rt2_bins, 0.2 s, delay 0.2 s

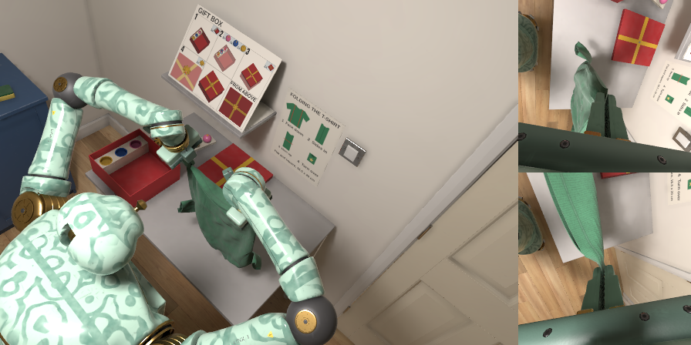R 432 -120 1259, 35 1 -94, 94 2 35, 3. L 423 126 1263, 35 0 -94, 94 2 35, 3. Base. Camera -41 -393 2097, 55 34 -77, 67 -72 16

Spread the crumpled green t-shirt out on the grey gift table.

0 112 129 127 128 126 128 249 113 129 127 129 126 128 248 128 128 128
